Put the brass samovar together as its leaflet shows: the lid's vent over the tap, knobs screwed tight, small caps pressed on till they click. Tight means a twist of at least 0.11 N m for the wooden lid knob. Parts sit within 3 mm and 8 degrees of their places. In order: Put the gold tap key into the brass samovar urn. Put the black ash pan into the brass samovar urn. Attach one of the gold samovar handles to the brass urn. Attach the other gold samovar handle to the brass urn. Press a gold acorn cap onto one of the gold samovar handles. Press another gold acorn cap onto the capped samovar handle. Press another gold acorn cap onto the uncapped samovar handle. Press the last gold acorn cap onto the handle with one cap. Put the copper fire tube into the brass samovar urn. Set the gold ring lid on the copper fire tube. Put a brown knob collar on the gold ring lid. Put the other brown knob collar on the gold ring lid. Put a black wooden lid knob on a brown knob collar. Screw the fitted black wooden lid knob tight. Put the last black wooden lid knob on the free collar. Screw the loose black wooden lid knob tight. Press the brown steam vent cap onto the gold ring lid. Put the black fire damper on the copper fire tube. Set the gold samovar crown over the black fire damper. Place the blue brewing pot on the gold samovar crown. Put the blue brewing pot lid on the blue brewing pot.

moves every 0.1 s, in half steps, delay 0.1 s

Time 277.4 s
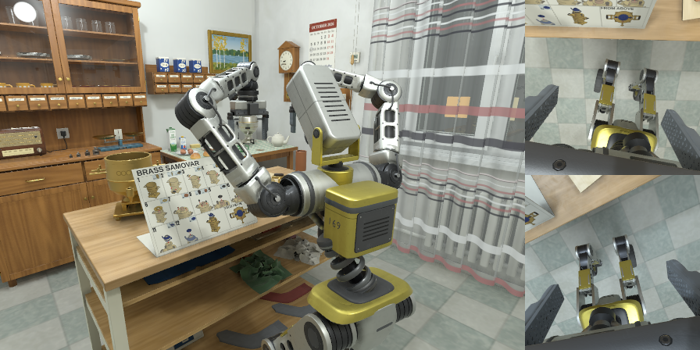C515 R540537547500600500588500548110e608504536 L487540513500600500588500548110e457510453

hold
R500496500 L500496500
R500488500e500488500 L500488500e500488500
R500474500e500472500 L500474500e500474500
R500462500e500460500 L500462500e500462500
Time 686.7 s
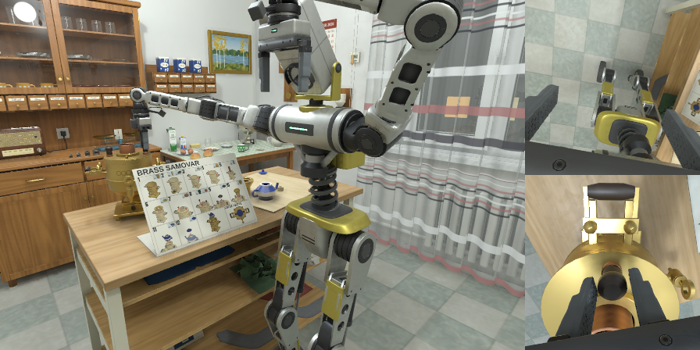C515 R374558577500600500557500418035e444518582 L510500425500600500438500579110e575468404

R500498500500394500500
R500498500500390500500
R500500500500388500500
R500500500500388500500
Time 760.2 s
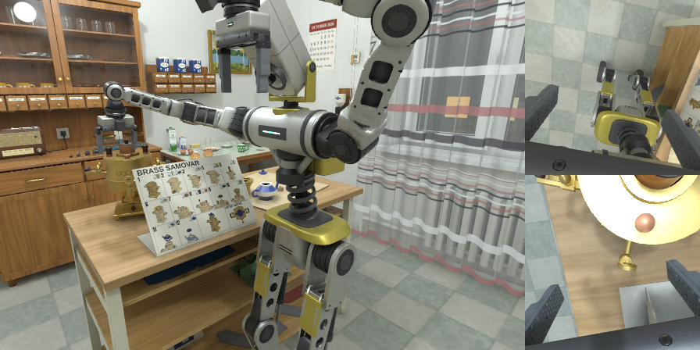C515 R364554536487598513572500570110e427521570 L490500408500600500438500578110e555468387

R516550418508506508500
R515540426506506507500
R513532440505506504500
R508524457505504504500
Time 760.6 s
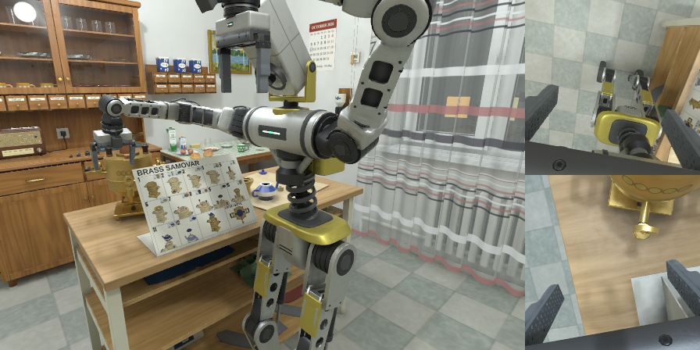C515 R367564519483596520575500566110e422520564 L490500408500600500438500578110e555468387

R505516474
hold
hold
hold
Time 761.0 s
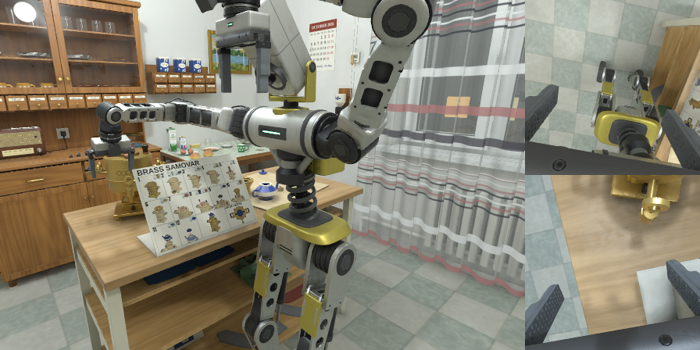C515 R368568513481596522576500565110e420519560 L490500408500600500438500578110e555468387

hold
hold
B494500500
B484500499
B472500499
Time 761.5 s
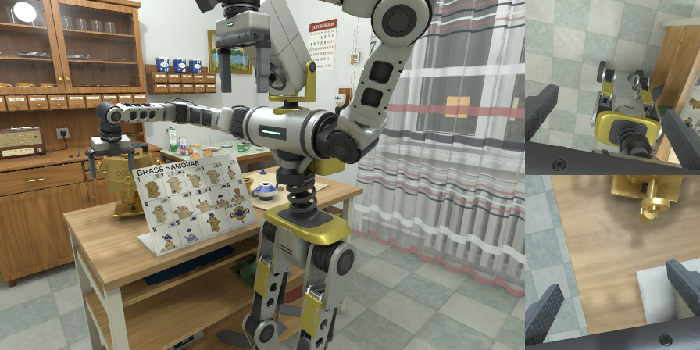C515 R369568513481596522576500565110e420519560 L490500408500600500438500578110e555468388

B461500499
B452500499
B444500498
B438500498
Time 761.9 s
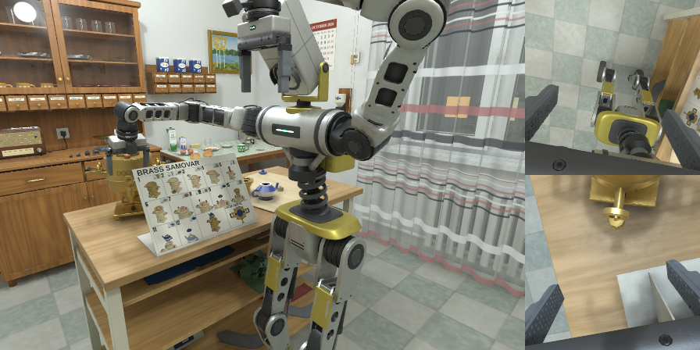C515 R381568523482596522576500565110e433519570 L502500418500600500438500579110e567468397

B434500498
B433500498
B434500498
B438500498
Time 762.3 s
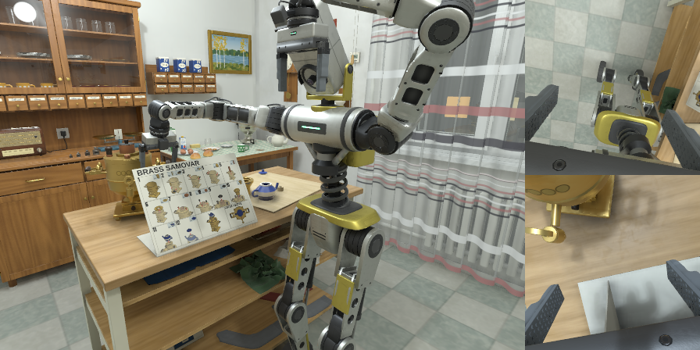C515 R406568544482596522577500564110e460519592 L526500437500600500439500579110e593468418

B444501498
B451501498
B460500498
B471500499
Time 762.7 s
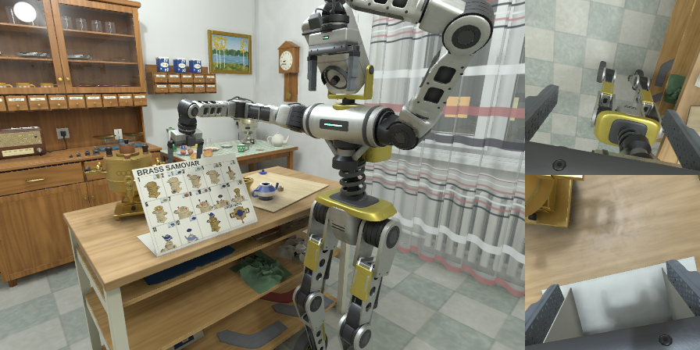C515 R423568557482596522577500564110e475519603 L543499450500600500439500579110e607468429

B483500500
B493500500
B492500500
B482500500
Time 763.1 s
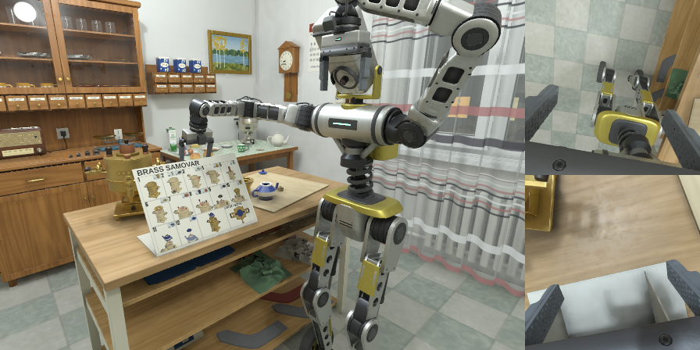C515 R430568563481596522577500564110e482519609 L549499456500600500439500579110e614468434

B469500501
B457500502
B448500502
B441500502
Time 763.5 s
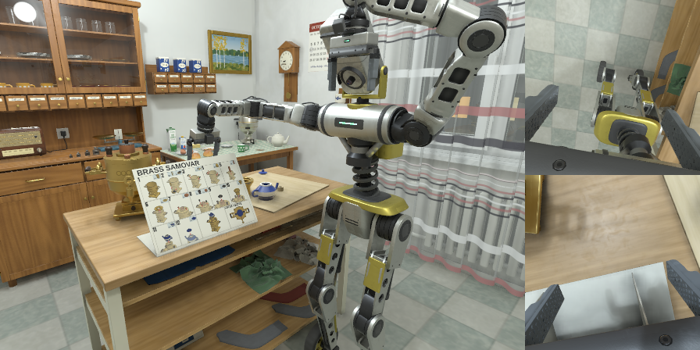C515 R438568569482596522577500564110e490519615 L558500462500600500439500579110e623468441

B436500502
B433499502
B433499502
B436500502
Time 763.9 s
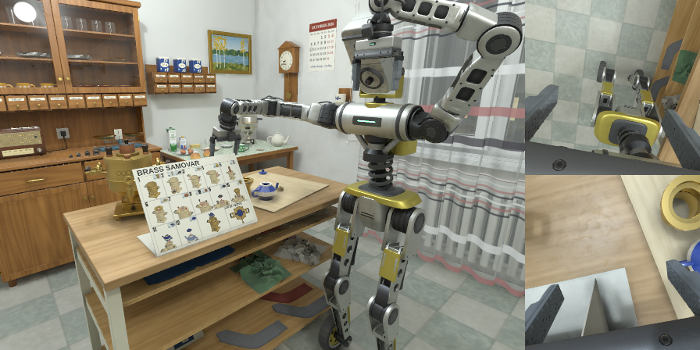C515 R459568585482596522577500564110e511519631 L580500478500600500439500579110e644468457

B440500502
R499500497 B446500502
B454500501
B464500501
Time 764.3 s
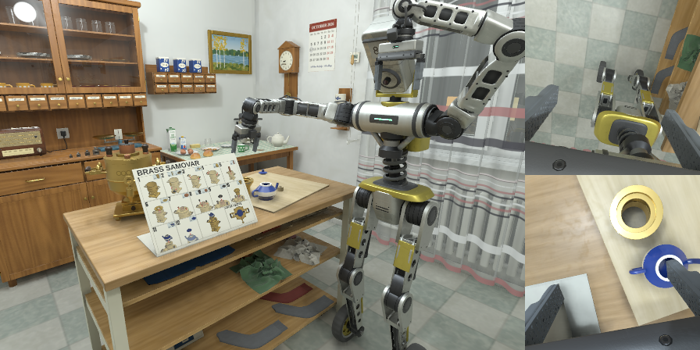C515 R481568601481596522576500565110e534519649 L603499496500600500438500579110e669468477

B476500501
B488500501
hold
hold
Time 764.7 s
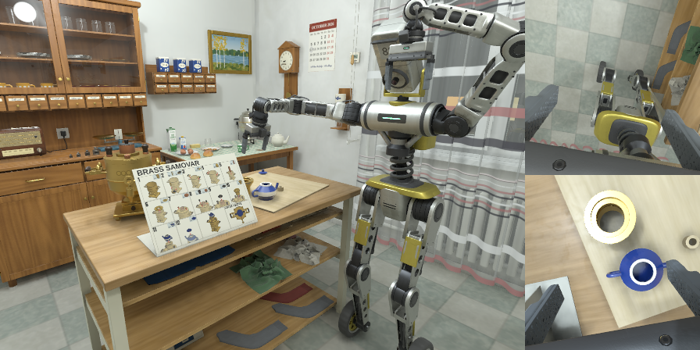C515 R488568607481596522576500565110e540519653 L610499502500600500438500578110e675468481

hold
hold
hold
hold
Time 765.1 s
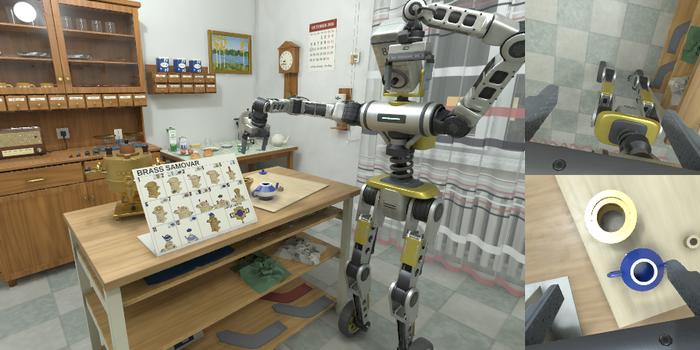C515 R488568606481596522576500565110e539519653 L609500501500600500438500578110e674468481

R500502500
R498512504
R497526507
R493544512
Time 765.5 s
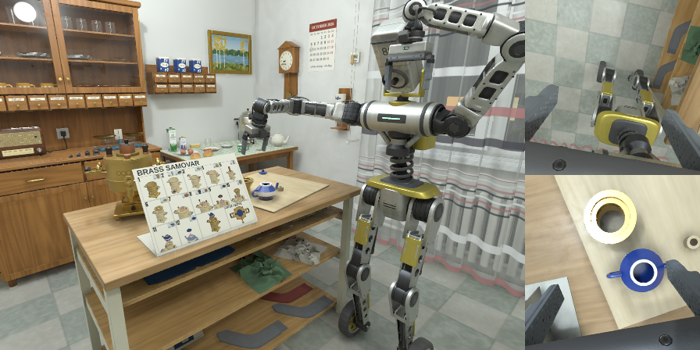C515 R488570607481596522576500565110e539520653 L610500501500600500438500578110e674468481

R491558516
R489570521
R488576523
R489572519
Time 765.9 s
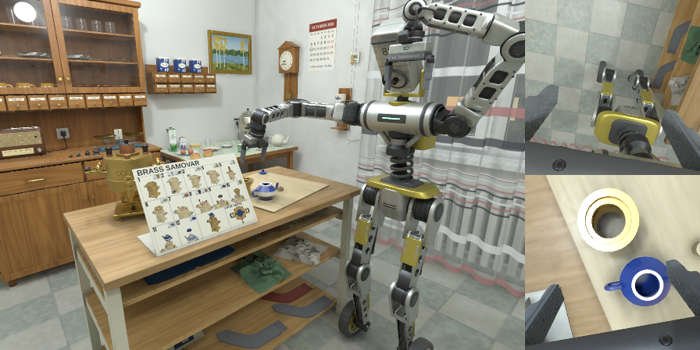C515 R486583611482596522576500565110e540523655 L610500501500600500438500578110e674468481

R492562514
R494546508
R498532504
R500516500
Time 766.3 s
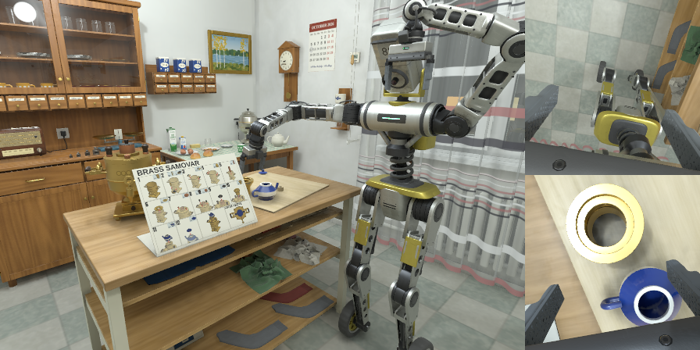C515 R484595613481596522576500565110e540526655 L610500501500600500438500578110e674468481

R500504500499502502500
hold
R500500500500500500500
hold
hold
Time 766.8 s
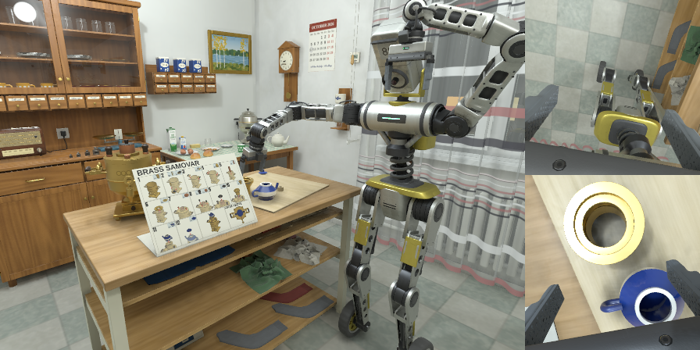C515 R484596613481596522576500564110e540526655 L610500501500600500438500578110e674468481

hold
hold
R500498500
R498498499
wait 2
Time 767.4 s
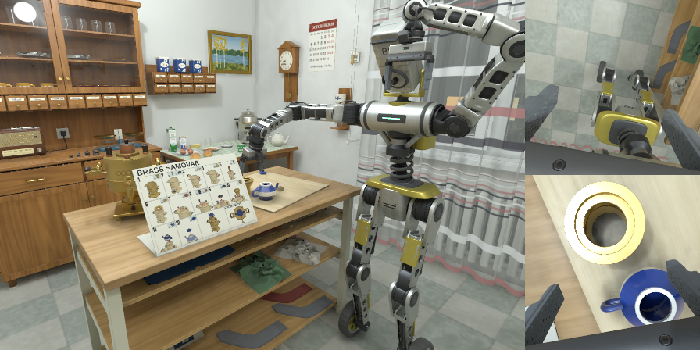C515 R484596613481596522576500565110e540526654 L610500501500600500438500578110e674468481

hold
R494508508
R485518520
R473530532
R469538537
